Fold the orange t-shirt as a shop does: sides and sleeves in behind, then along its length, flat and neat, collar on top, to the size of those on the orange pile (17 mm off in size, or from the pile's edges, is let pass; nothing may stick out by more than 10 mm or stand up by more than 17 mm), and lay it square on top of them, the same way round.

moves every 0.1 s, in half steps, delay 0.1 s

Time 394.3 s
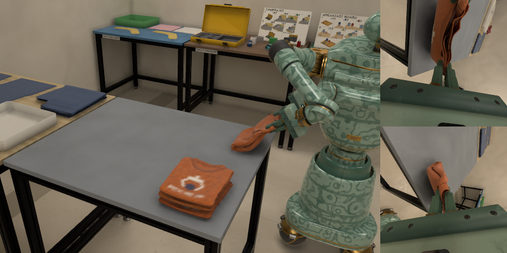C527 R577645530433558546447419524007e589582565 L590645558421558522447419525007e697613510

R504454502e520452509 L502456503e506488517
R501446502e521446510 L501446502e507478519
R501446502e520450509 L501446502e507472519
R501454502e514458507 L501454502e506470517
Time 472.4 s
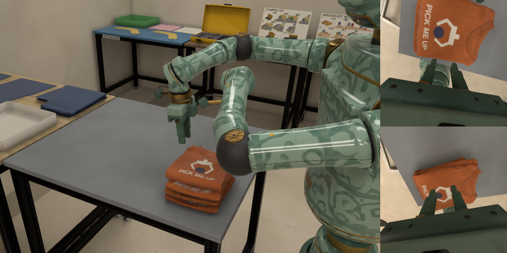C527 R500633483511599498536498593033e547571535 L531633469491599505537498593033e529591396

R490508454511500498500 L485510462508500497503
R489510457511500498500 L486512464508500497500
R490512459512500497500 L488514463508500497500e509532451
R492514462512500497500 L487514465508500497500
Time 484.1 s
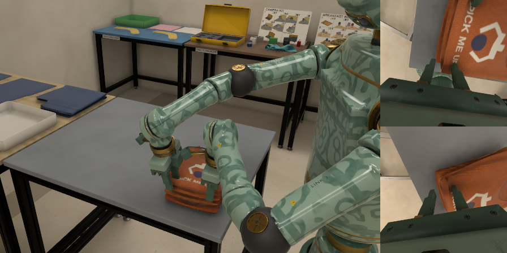C527 R493656458518597517536478590037e541585489 L522656447497598520536482592037e540615366

R499492498 L500492500
R500488500 L503488501
R500484500 L502484499
R500480500 L500480500
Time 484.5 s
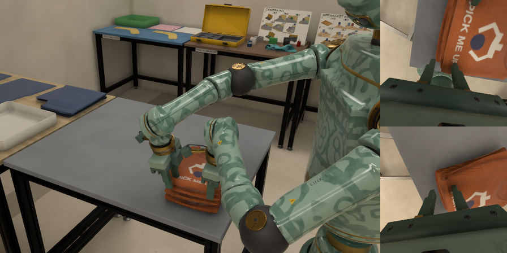C527 R492654458518597517537478590037e540584489 L522654447496598519536483592036e539614366

R502478499502498499500 L500478500
R501476502 L500476500
R502476499500500500500 L500476500
R503478501e495480508 L503478501
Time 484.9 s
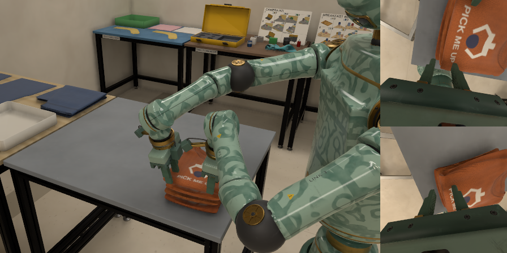C527 R492649458518597517536477591037e540582490 L522649447496598519536483592036e537611366

R501480502 L503480501
L500488500
R500496500
hold
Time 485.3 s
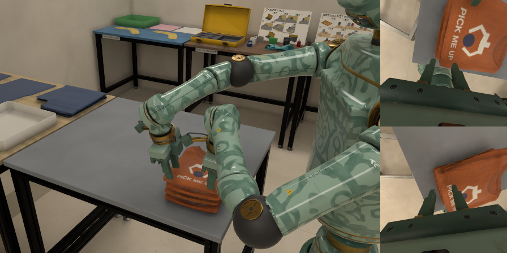C527 R492646458518597517536477590037e539579491 L522646447496598519536483592036e536608366

hold
R502500511495500503506 L507498510496502500506
R504500521490500507513 L512498518492502503513
R504498528487502509500 L514498525489502502500
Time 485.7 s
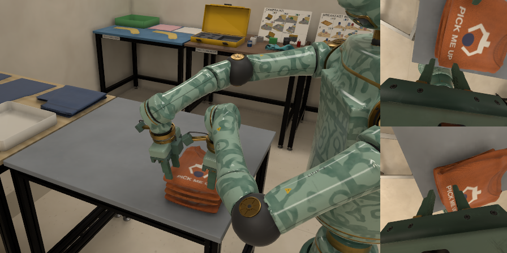C527 R493646460517597515536480591049e539578494 L523646448496598517537485592049e535608367

R504498528487502509506 L516500525487502501506
R505498526484502508500 L515498524487502501500
R505498523482502509503 L513498520488502503503e491488541
R505500518485502507500 L510500515489502502500
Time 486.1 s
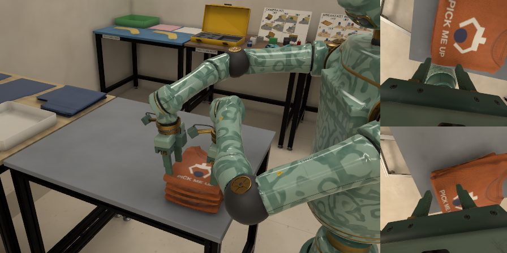C527 R493646466510599503538493592059e539577510 L526646453495600508539495592058e532604376

R506502513491500504500 L508500512492502503500
R505504508495500503500 L505504508496500500500
R504508507 L504508507
R502510503 L502510503
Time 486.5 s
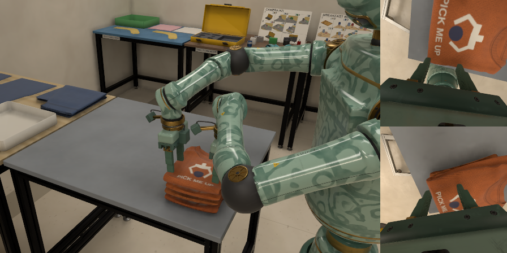C527 R494647468506600497539500592059e541579519 L527647456494600503539500592058e531602382

R501508502500500500504 L501510502500500500505
hold
R503502501 L503500501501500502497
R503500501500500500497
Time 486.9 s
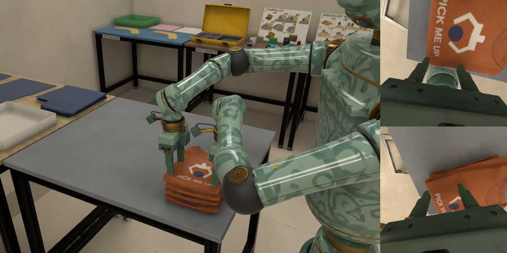C527 R494648469506600497539500592063e542580520 L527649456494600503539500592063e532604383

L500500500500500500500
R500498500
hold
L502498499
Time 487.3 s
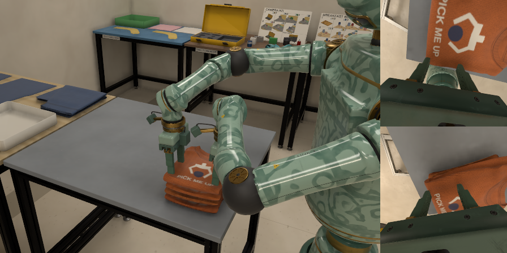C527 R494649469506600497539500592060e542580520 L527649456494600503539500592060e532604383

hold
hold
R500500500
R500504500 L500504500
R502508499 L500508500
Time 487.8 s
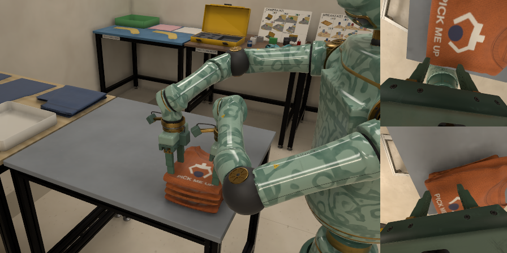C527 R494649469506600497539500592060e542580520 L527649456494600503539500592060e532604383

R502510499502500499500 L503510501
R500510500 L503510501
R500510500 L502510499
R502510499 L502510499
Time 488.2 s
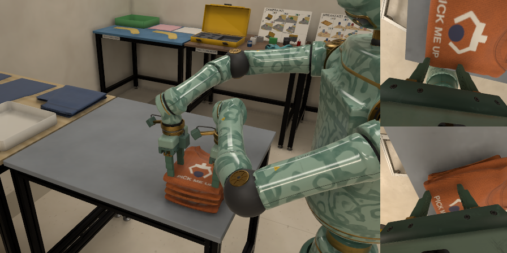C527 R494651469507600498539499592060e541581519 L527651456494600503539500592060e533605383

R502510499 L500510500
R500510500 L500510500
R500510500 L500510500
R502510499 L502510499
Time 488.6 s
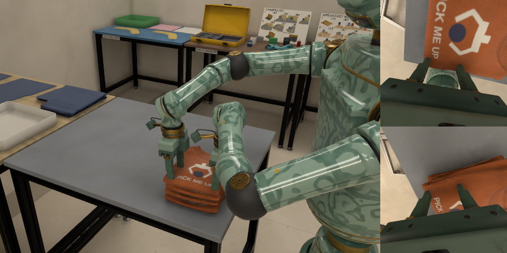C527 R494654469507600498539499592060e542583518 L527654456494600503539500592060e533607382

R502510499 L502510499
R500508500 L500508500
R500508500 L500506500
R500508500 L500506500
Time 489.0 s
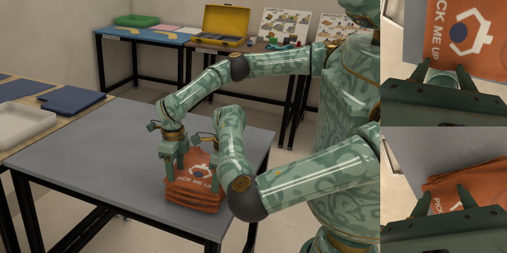C527 R494655469506600498539499592060e542584518 L527656456494600503539500592060e534608382

R500498500 L500498500
hold
hold
hold
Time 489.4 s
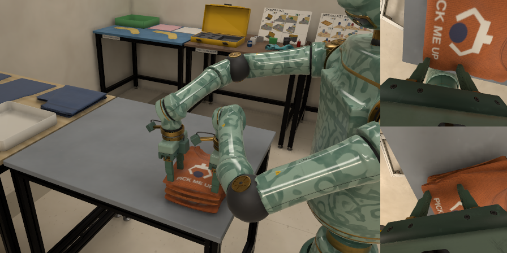C527 R494655469506600498539499592060e542584518 L527655456494600503539500592060e534608382

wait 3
R503502501 L502502499
hold
R500502500 L500502500
R500504500
L501502502
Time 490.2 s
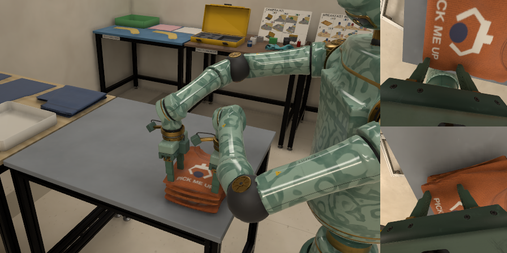C527 R494655469506600498539499592060e542584518 L527656456493600503539500592060e534608382

hold
hold
L502502499
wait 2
R500498500 L500498500
R500494500 L500494500
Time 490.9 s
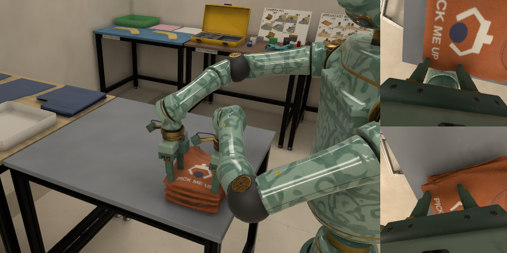C527 R494655469506600498539499592060e542584518 L527656456493600503539500592060e534608382

R501490502 L500490500
R501486502 L500488500
R500484500 L503486501
R502484499 L503484501
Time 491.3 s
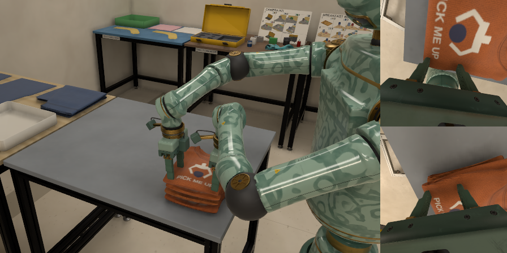C527 R494653469506600498539499592060e542583519 L527654456494600503539500592060e533607382

R503482501 L501482502
R503480505 L502480503
R505480508499500498500 L505478508
R506480513 L507476515
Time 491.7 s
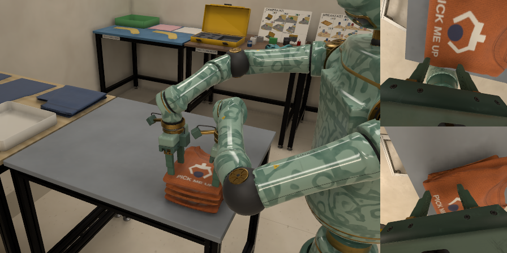C527 R495649469507600498539500592060e542581520 L528650457494600503539500592060e532604383

R507480519 L509478518
R511480521 L510480522
R515482531 L513482532
R518484543 L517484541e502490544
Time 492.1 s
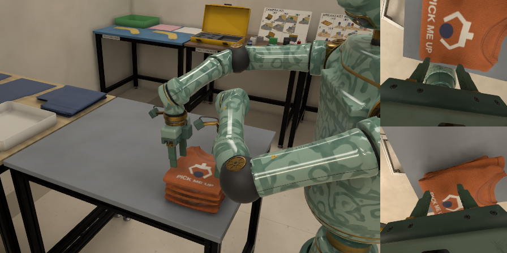C527 R497645474507600497539500592060e543578525 L530645461494600503539500592060e531600387

R522484552 L519484552e505492552
R522486557 L521486555e508490557
R521490555 L520488554e510490553
R520490549 L519490547
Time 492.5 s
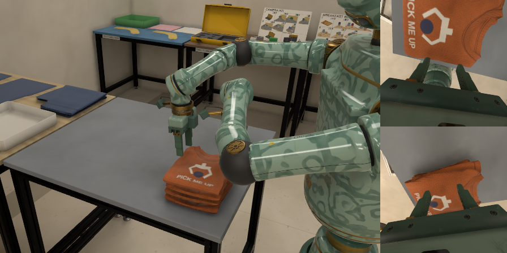C527 R501642485507600497539500592060e547576536 L534642473494600502539500592060e531598398

R518492539 L514494536
R513496527 L510496527
R508498516 L509498518
R505500511 L508500512
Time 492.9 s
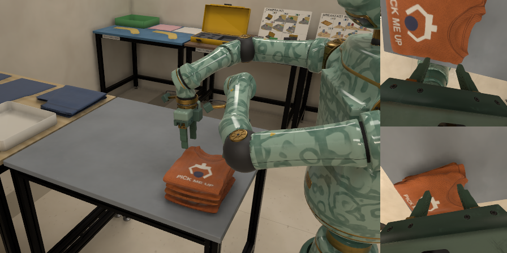C527 R504641493507600497539500592060e552575544 L537641480494600502539500592060e534596406

R505502508 L505502508
R504504507 L503504505
R502504503 L502504503
R501504502 L501504502
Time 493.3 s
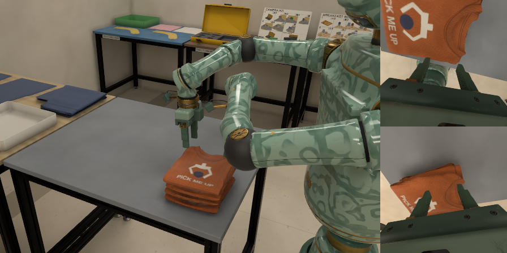C527 R505641495507600497539500592060e553575545 L537642482494600503539500592060e534596408

hold
hold
hold
R504504495500500500503 L500504500500500500497
R505510492500500500494 L498510501500500500494
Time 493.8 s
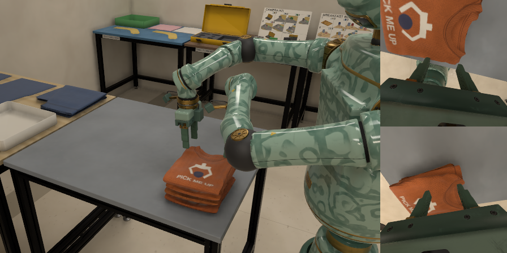C527 R505642495507600497539500592060e553575545 L537642482494600503539500592060e535597409

R505516492 L497514502
R506516494500500500494 L498516501500500500497
R504516495 L500516500
R502514496 L498514501
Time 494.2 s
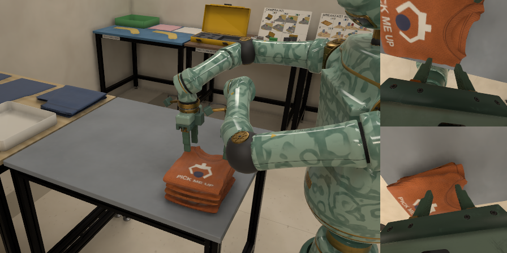C527 R506646494507600497539500592051e553578544 L537646482494600503539500592051e536599409

R502514499 L500514500
R502514499 L502514499
R502512499 L500512500
R500510500501500502503 L500510500500500500503
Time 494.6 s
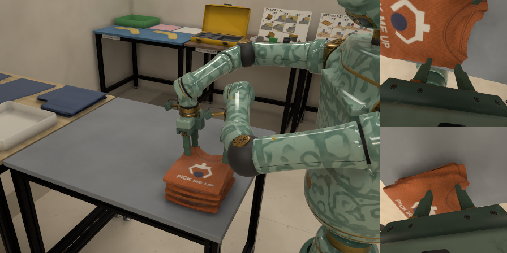C527 R506649493507600497539500592051e553580544 L537649483494600503539500592051e537601409

hold
R502502499500500500496 L502500499500500500495
hold
hold
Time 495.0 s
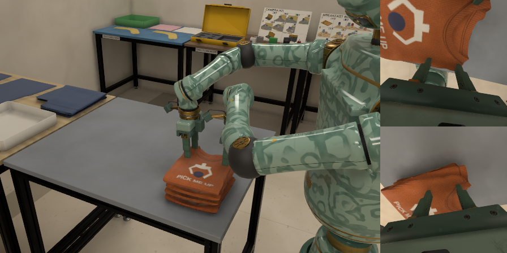C527 R506650493507600498539499592050e553580544 L537650483494600503539500592050e537601409

R500498500
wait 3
R500500500 L500502500
R500504500 L500508500e506512501
R500508500 L502510499
